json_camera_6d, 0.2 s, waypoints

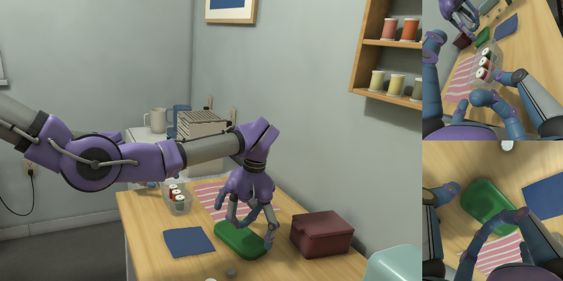R 91 236 879, -10 92 38, -63 -36 69, 180, tips 0 -90 179, 7 0 167, 0 109 179, -7 0 167. L -197 148 1095, 71 53 -46, -64 19 -75, 90, tips 0 12 179, 115 0 177, 0 -98 179, 26 0 113. Camera 576, 6 -94 -34
{"right": {"position": [0.091, 0.236, 0.879], "rotation": [-0.766, 0.175, -0.618, -0.635, -0.356, 0.685], "gripper": 0.180, "thumb": [0.000, -0.090, 0.179], "index": [0.007, 0.000, 0.167], "middle": [0.000, 0.109, 0.179], "ring": [-0.007, 0.000, 0.167]}, "left": {"position": [-0.197, 0.148, 1.095], "rotation": [0.310, -0.823, -0.477, -0.636, 0.193, -0.747], "gripper": 0.090, "thumb": [0.000, 0.012, 0.179], "index": [0.115, 0.000, 0.177], "middle": [0.000, -0.098, 0.179], "ring": [0.026, 0.000, 0.113]}}

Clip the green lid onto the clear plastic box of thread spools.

{"right": {"position": [0.092, 0.236, 0.879], "rotation": [-0.767, 0.178, -0.616, -0.634, -0.354, 0.687], "gripper": 0.180, "thumb": [0.000, -0.090, 0.179], "index": [-0.004, 0.000, 0.159], "middle": [0.000, 0.109, 0.179], "ring": [0.004, 0.000, 0.159]}, "left": {"position": [-0.196, 0.147, 1.095], "rotation": [0.311, -0.822, -0.478, -0.634, 0.195, -0.748], "gripper": 0.091, "thumb": [0.000, 0.013, 0.179], "index": [0.115, 0.000, 0.177], "middle": [0.000, -0.098, 0.179], "ring": [0.026, 0.000, 0.113]}}
